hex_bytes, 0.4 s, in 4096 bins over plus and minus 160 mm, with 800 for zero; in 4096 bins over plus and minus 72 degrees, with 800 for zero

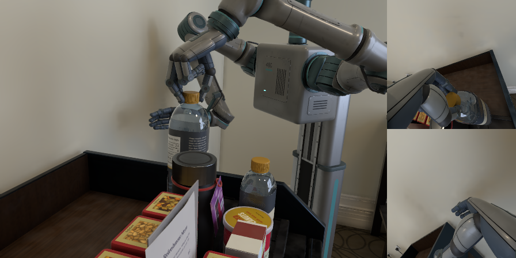R -76 274 1021, -44 5 -90, -90 -10 43, 92, tips 15 -6 122, 22 100 120, 4 101 122, -13 101 119, -28 99 100. L -8 130 677, 0 100 -1, 97 0 23, 24, tips 16 -23 122, 24 -61 122, 5 -64 123, -8 -28 64, -17 -31 56. Camera 447, 1 28 96, 100 -2 0

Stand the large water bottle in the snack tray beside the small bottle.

8008007FF80080080004880080080080080080080080080080080080080080080074FC268387FA807816E5E800800800800800800800800800800800800800800800
